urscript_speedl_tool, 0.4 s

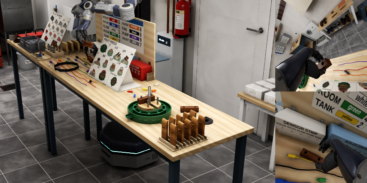R -380 915 3101, -7 98 19, 93 0 36, 41, tips 15 19 124, 24 75 125, 6 75 125, -10 40 66, -21 39 60. L -366 686 2631, 17 98 -12, 58 -1 81, 20, tips 14 -30 124, 24 -65 125, 6 -65 125, -10 -43 56, -22 -42 51. Base. Camera 979, 0 37 93, 100 1 0

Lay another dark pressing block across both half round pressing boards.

speedl(in_tool([-0.008, 0.000, 0.027, 0.00, 0.00, 0.00]), a=5) # right
rq_move(144) # right
set_thumb([0.000, 0.000, 0.000]) # right
set_index([0.000, 0.000, 0.000]) # right
set_middle([0.000, 0.000, 0.000]) # right
set_ring([0.000, 0.000, 0.000]) # right
set_little([0.000, 0.000, 0.000]) # right
speedl(in_tool([0.000, 0.000, 0.000, 0.00, 0.00, 0.00]), a=5) # left
rq_move(241) # left
set_thumb([0.000, 0.000, 0.000]) # left
set_index([0.000, 0.000, 0.000]) # left
set_middle([0.000, 0.000, 0.000]) # left
set_ring([0.000, 0.000, 0.000]) # left
set_little([0.000, 0.000, 0.000]) # left
set_base([0.000, 0.000, 0.000])
